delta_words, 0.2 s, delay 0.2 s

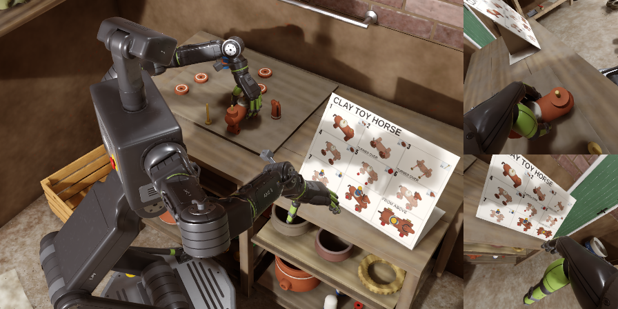R 169 1162 974, 0 100 0, 91 0 41, 96, tips 15 -12 123, 21 106 124, 4 106 125, -13 107 122, -28 104 102. L -6 1281 1531, -27 96 -5, -78 -18 60, 41, tips 14 -18 124, 20 -75 126, 4 -74 126, -13 -74 122, -28 -76 109. Base. Camera 1359, -2 70 72, 100 3 0

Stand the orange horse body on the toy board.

R right 0 L left 1 tipaway 0 close 1t500502500i501498500m500498500r500498500l500498500 B500500500
